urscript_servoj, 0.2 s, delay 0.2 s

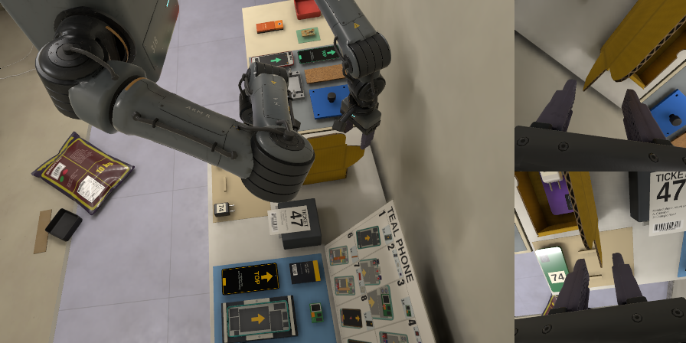R joints 76 22 -115 121 -71 -26 -4, 270 -89 989, 0 0 -100, 21 -98 0, 32. L joints 81 -4 -115 58 -64 5 -164, 518 -23 990, 0 0 -100, -64 77 0, 60. Torso joints 616. Base. Camera 415 -652 1868, -16 50 -85, 99 9 -13
servoj([1.3250, 0.3796, -2.0008, 2.1075, -1.2313, -0.4542, -0.0780]) # right
rq_move(168) # right
servoj([1.4173, -0.0758, -2.0074, 1.0200, -1.1255, 0.0878, -2.8700]) # left
rq_move(94) # left
set_torso([0.616])
set_base([0.000, 0.000, 0.0000])

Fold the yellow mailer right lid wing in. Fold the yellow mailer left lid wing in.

servoj([1.2652, 0.3750, -2.0330, 2.0299, -1.1686, -0.5008, -0.1585]) # right
servoj([1.3578, -0.1080, -2.0471, 0.9333, -1.0777, 0.0893, -2.8974]) # left
set_base([0.000, 0.000, 0.0001])
